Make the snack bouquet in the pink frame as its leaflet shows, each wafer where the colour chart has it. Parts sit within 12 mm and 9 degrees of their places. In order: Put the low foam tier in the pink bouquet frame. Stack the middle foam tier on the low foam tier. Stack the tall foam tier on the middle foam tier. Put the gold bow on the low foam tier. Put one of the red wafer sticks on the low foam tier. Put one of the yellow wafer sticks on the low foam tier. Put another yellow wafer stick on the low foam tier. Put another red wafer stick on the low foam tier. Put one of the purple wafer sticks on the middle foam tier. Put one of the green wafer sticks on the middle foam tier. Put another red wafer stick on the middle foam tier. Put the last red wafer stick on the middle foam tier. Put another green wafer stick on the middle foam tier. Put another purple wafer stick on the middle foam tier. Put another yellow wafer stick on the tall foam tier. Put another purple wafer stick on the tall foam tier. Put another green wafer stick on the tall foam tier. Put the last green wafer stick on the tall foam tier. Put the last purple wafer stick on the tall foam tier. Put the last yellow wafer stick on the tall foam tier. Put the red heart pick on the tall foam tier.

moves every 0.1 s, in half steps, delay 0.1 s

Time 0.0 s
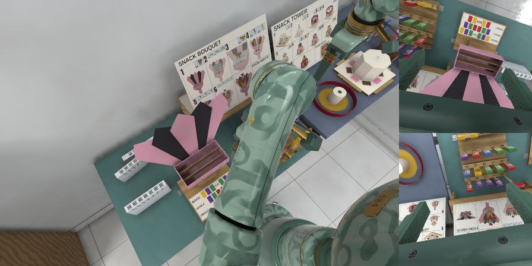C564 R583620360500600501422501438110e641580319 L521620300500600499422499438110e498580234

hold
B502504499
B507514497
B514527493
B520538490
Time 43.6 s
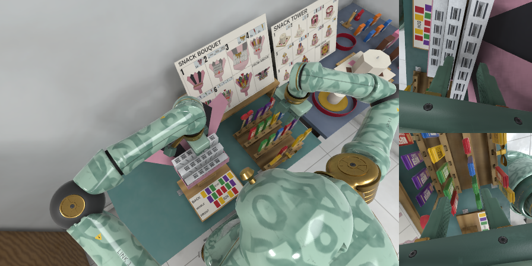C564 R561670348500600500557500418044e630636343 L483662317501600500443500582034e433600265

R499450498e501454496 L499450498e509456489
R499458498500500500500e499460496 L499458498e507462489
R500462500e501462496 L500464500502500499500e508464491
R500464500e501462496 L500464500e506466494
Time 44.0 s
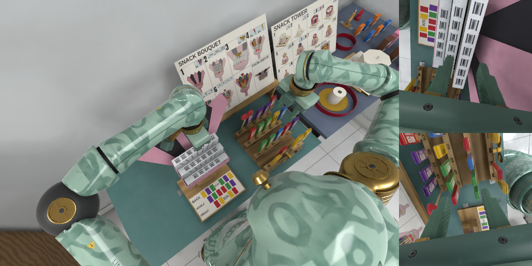C564 R561659348499600501557501418044e630626342 L483651317501600500443500582034e435590262

R500460500e500460494 L500460500e508466493
R499458498e500456494 L500458500e508462493
R501456497e500454494 L499456498e510458493
R502456499e501456496 L499456498e508460493
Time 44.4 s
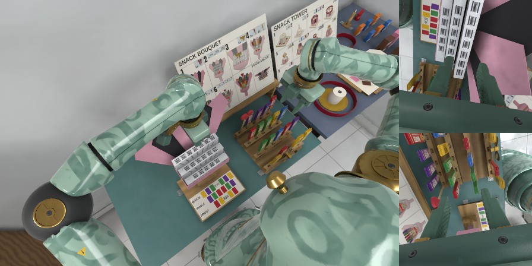C564 R561649348499600501557501418044e630617341 L483641317501600501443500582034e437582261

R500460500e501460496 L500460500e509464495
R500464500e501462496 L500464500e507466496
R500462500e501460496 L502462499e507464496
R499456498e499456496 L502456499e509462495
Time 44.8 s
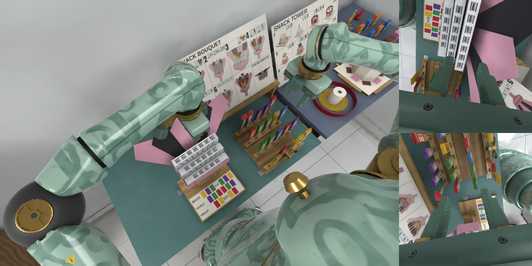C564 R561641348499600501557501418044e630608340 L483633317501600501443500582034e439574259

R499462498e499460496 L499462498e507466496
R500466500e501464496 L499466498e505468496
R500462500e501460496 L500462500e508466498
R499462498e499462496 L500462500e508466498
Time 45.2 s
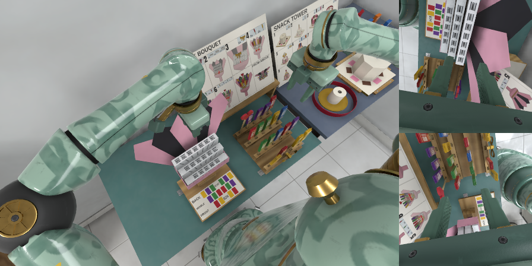C564 R561632348499600501557501418044e630599339 L483624317501600501443500582034e440566258

R499462498e499462496 L500462500e506466498
R500460500e501456496 L500460500e506462498
R500456500e501452496 L499456498e508460498
R500458500500500500500e501458497 L499460498e506464498
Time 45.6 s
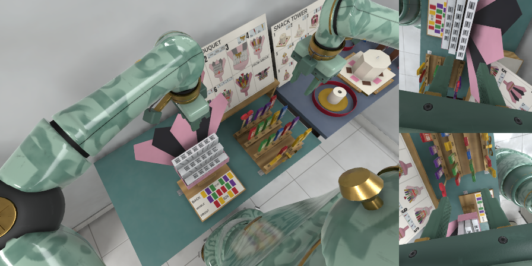C564 R561624348499600501557501418044e630590338 L483616317501600501443500582034e441558257

R500464500e501462497 L500466500500500500500e504468499
R500462500e501458496 L500462500e506466498
R499466498e501462497 L500466500e504468499
R499468498e501462497 L499468498e502470499
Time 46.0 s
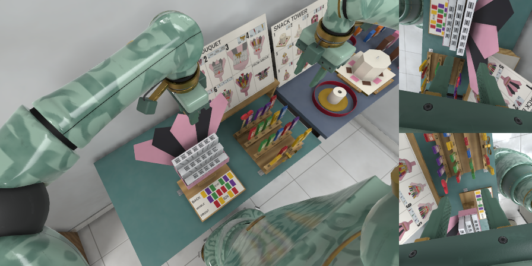C564 R561616348499600501557501418044e630580338 L483608317501600501443500582034e442550257

R500474500e503464495 L499474498e503474501
R500484500e501476497 L500484500e501484502
R500492500e504490499
Re500496500 Le501500502
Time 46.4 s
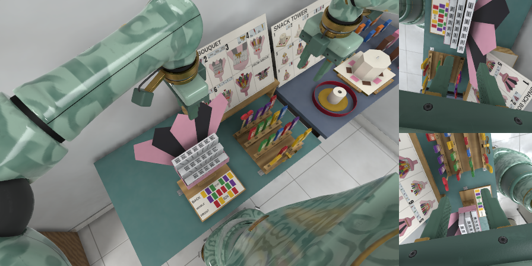C564 R561610348499600500557501418044e630573337 L483602317501600501443500582034e442545257

hold
R501498497 L499494498500500500500
hold
hold
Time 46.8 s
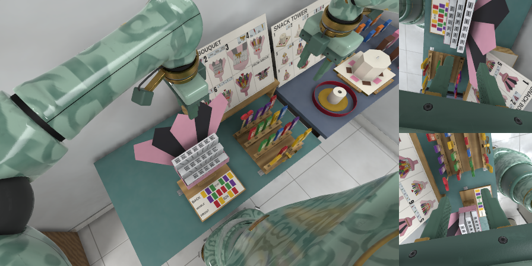C564 R561610348500600500557501418044e631573337 L483602317501600501443500582034e442545257

R505518494 L487500485
R509546489 L471502467
R515568483 L455504451
R520584477503500501500 L443506440
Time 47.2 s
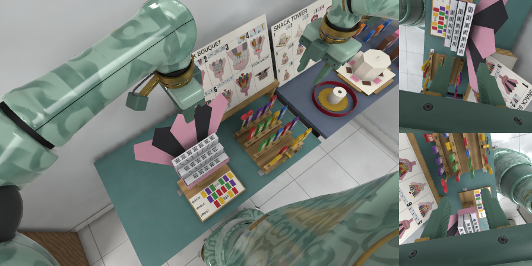C564 R562615347499600500557501418044e632575336 L480602314501600501443500582034e439545254

R521592474 L440506435
R522594476503500501500 L439506433
R522594478 L437508432
R522592476503500501500 L437508432
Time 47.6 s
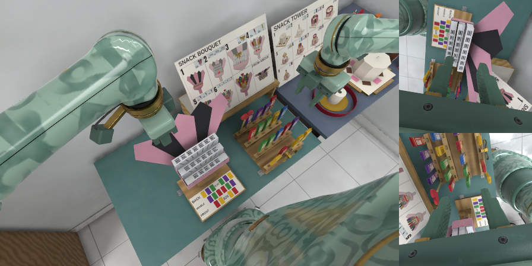C564 R566635342499600501557502418044e639579330 L467604300501600501443499582034e427546239

R522594476 L435508433
R522594476503500501500 L435506433
R522594476503500501500 L437506432
R522592478503500501500 L437508432
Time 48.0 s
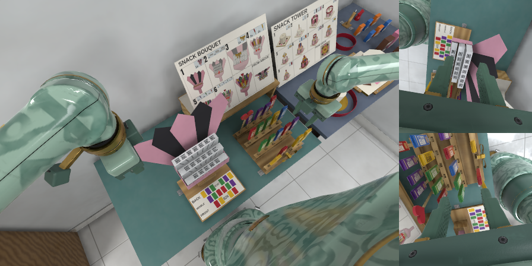C564 R571656337498600502557503418044e642583327 L453606286501600501443499582034e418550221

R522594478503500501500 L435508433
R522594476 L437508432
R521596479503500501500 L437508432
R517594482 L440508435
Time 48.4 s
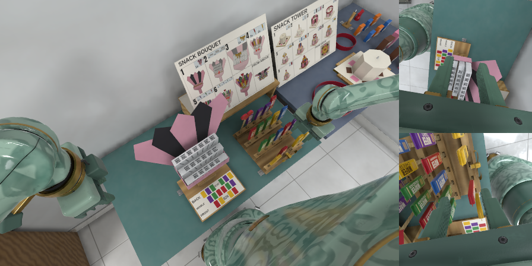C564 R576678332497600503557504418044e642589325 L439608271501600501443499582034e414554202

R514596485503500501500 L447506445
R510594491 L456504455
R505582496e477544499 L473502473498500501500
R503564501
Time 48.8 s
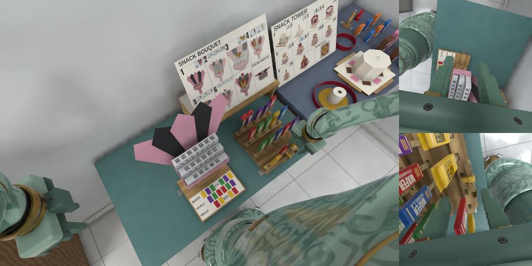C564 R578697329496600505557506418044e638600324 L429609259501600501443499582034e414559187

R501536502 L499500498
R500512500
R500500500
hold
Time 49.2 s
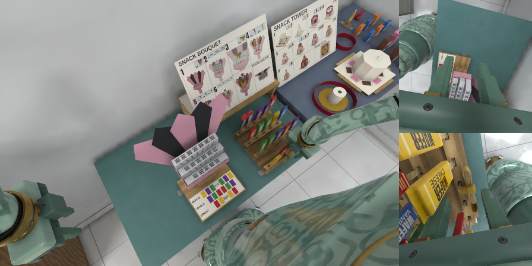C564 R579709329496600505557506418044e635605324 L426609257501600501443500582034e415560186

hold
hold
R497514499503498501500
R494530495504498501497
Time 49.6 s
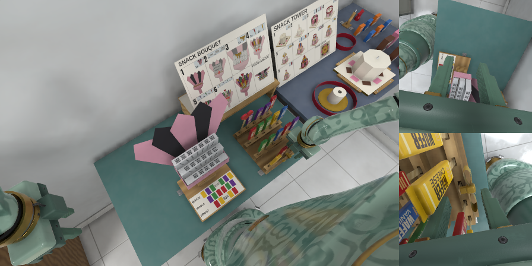C564 R579708329496600505557506418044e635605324 L426609257501600500443500582034e415560186

R494540495
R497542499500500500497
R501536502
R500526500500500500497
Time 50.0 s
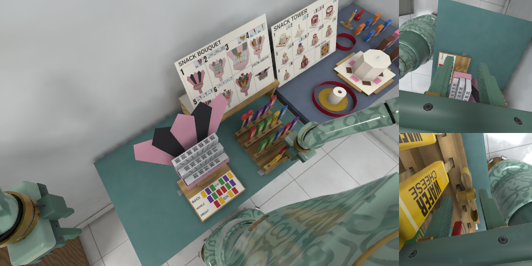C564 R578717329496600506558507419038e632611322 L426609257501600500443500582034e415560186

R500514500
R500504500500500500497
hold
R500498500500500500497
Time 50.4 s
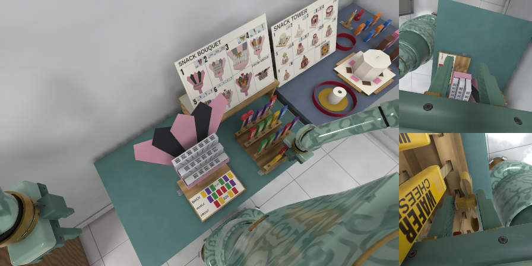C564 R578720329496600506558507419032e630613322 L426609257501600500443500582034e415560186

hold
R500498500500500500497
hold
hold
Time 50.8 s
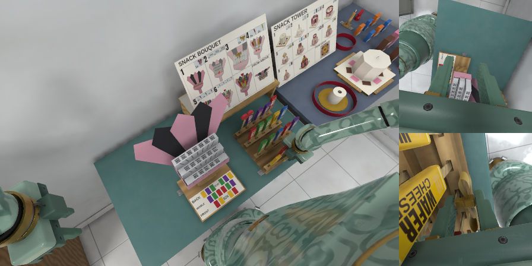C564 R578720329496600506558507419027e630613322 L426609257501600500443500582034e415560186

R502500499500500500497
hold
hold
R500500500500500500497
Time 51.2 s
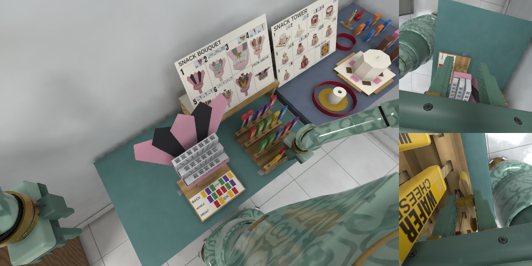C564 R578720329496600506558507419024e630613322 L426609257501600500443500582034e415560186

R500494500
R501472497
R502444493
R502418487497502499500
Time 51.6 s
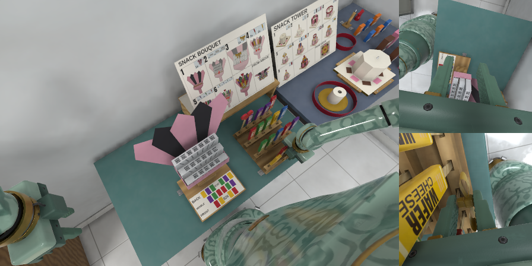C564 R578719329496600506558507419022e631611322 L426609257501600500443500582034e415560186

R504400480495502497500
R503394476494500495500
R498394475494500495500
R489392478
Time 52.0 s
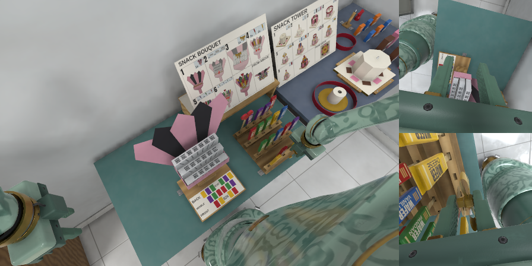C564 R579698325498600504557504418022e638600324 L426609257501600500443500582034e415560186

R478394482497500499500
R459402484
R439416486
R413440492
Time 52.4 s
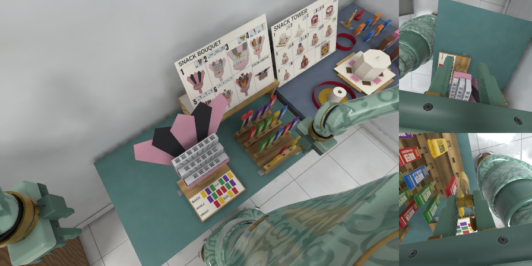C564 R574675321499600502557503418022e641591325 L426609257501600500443500582034e415560186

R398466497
R389482500e396552543
R389490501
R389492501 L500500500
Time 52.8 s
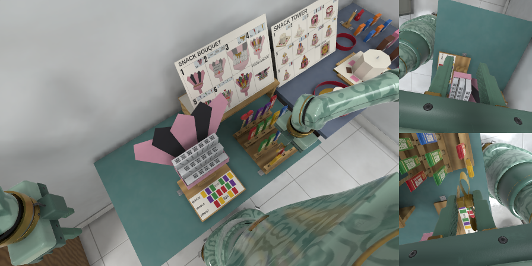C564 R553666320499600502557502418022e624601333 L426609257501600500443500582034e415560186

R389494500
R389494495
R392494490
R395496479
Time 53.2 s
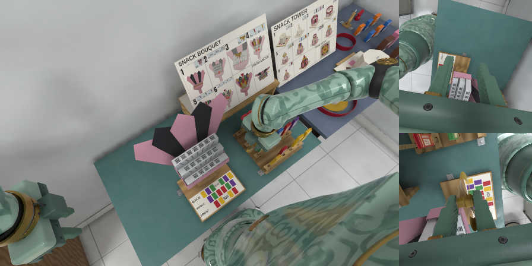C564 R532665320500600502557502418022e599607338 L426610257501600500443500582034e415560186

R397502466
R406506454
R412508446e408518468
R428508451
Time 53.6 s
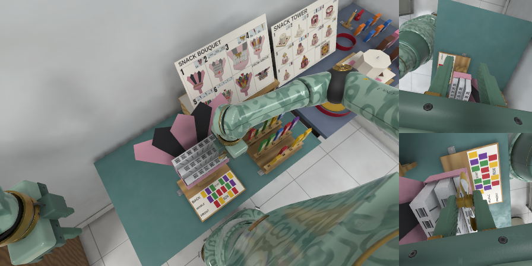C564 R506665313500600502557502418022e575610336 L426610257501600500443500582034e415560186

R448506462
R474504479
R494500494
hold
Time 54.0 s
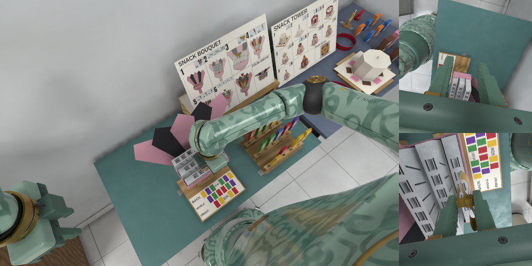C564 R494666304500600502557502418022e562612331 L426610257501600500443500582034e415560186

hold
R496508493495498497500
R492516488492498496500
R495520491
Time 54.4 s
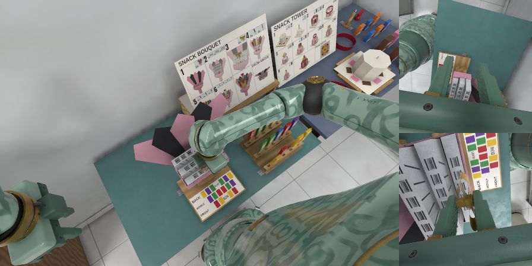C564 R494666304499600502557502418022e562612330 L426609257501600500443500582034e415560186

R499524496
R500530500500500500500
R500536500
R501534497
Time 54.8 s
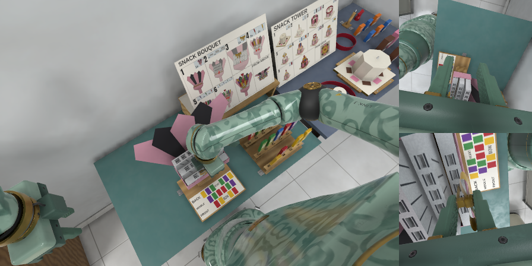C564 R493672303501600499558498418022e561615327 L426609257501600500443500582034e415560186

R502528499
R502516499
hold
hold
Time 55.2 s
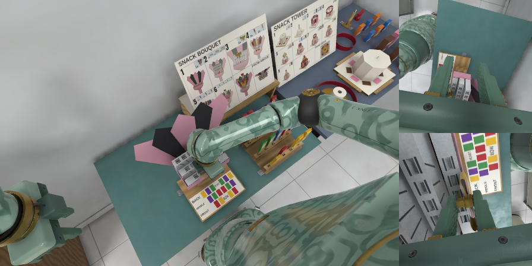C564 R493678303501600499558498418022e561618325 L426610257501600500443500582034e415560186

hold
hold
hold
hold
R500500500500500500509
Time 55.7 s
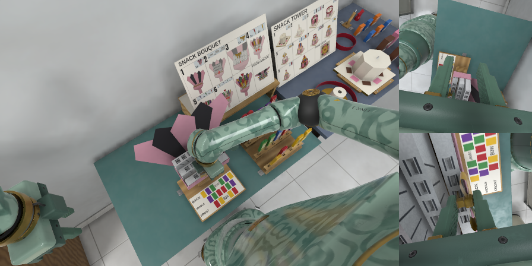C564 R493678303501600499558498418022e561618325 L426610257501600500443500582034e415560186

hold
hold
hold
hold
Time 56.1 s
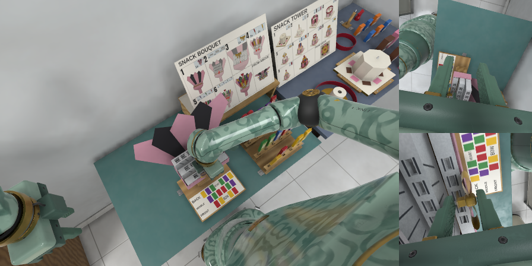C564 R493678303501600499558498418031e561618325 L426610257501600500443500582034e415560186

hold
hold
hold
hold
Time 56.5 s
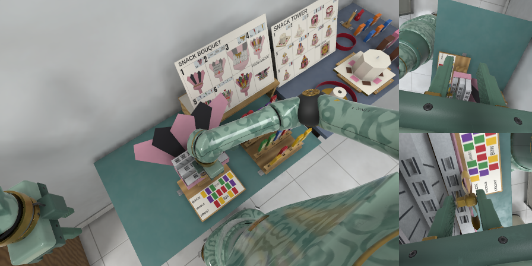C564 R493678303501600499558498418031e561618325 L426610257501600500443500582034e415560186

hold
hold
hold
R501472502
R506446505
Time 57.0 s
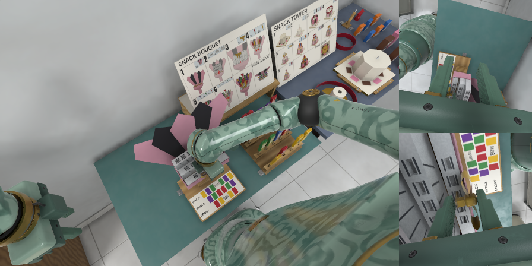C564 R493678303501600499558498418031e561618325 L426610257501600500443500582034e415560186

R528450523
R554468544499500503500
R571488557e583496530
R576500562499500503503
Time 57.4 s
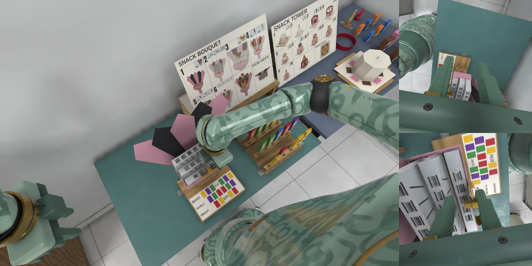C564 R501669309500600499558499418031e568613332 L426610257501600500443500582034e415560186

R577508564499500503500
R573508565499500503500
R572508568497500503500
R571510572497502505500
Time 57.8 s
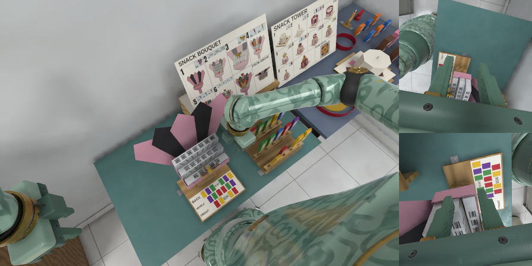C564 R517670324497600497558499418034e588612336 L426610257501600500443500582034e415560186

R565514574499502504500
R561520575499500504500
R555536567
R547552554499500503500
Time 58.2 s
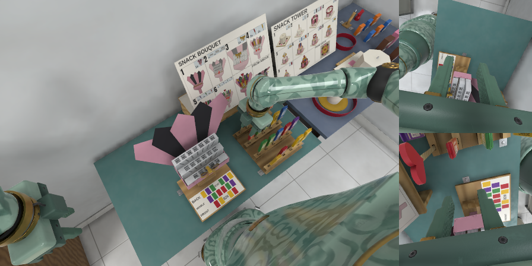C564 R531674340494600496557500418034e605609336 L426609257501600500443500582034e415560186

R535556539
R524550524
R513530508
R504510501
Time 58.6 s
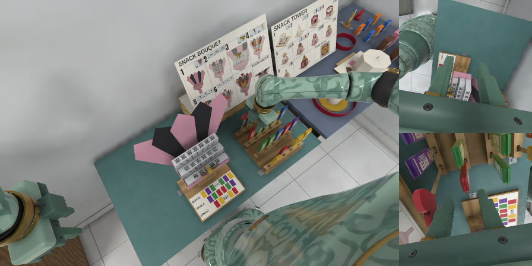C564 R538685348493600495558499418034e610611334 L426609257501600500443500582034e415560186

hold
hold
hold
R500512500501500502497
R500528500501500502496
